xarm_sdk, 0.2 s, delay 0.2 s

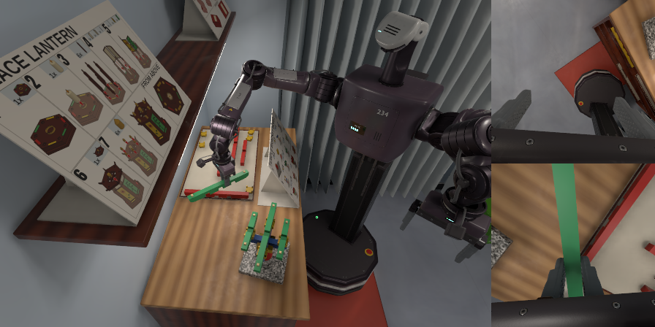R 530 -362 993, 0 0 -100, -24 -97 0, 19. L 458 305 1234, 0 1 -100, 0 -100 -1, 110. Base. Camera 981 235 1806, -50 -52 -69, -70 71 -3
right.set_servo_cartesian([530.2, -361.9, 992.8, 180.0, 0.3, -14.0])
right.set_gripper_position(149)
left.set_servo_cartesian([458.1, 305.4, 1233.7, -179.6, -0.2, 0.1])
left.set_gripper_position(850)
base.move(0.0, 0.0, 0.0)

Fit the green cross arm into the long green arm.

right.set_servo_cartesian([549.6, -268.0, 1019.9, 180.1, 0.2, -29.2])
right.set_gripper_position(0)
left.set_servo_cartesian([458.4, 305.8, 1233.4, -179.7, -0.3, 0.1])
base.move(0.0, -0.1, 0.0)
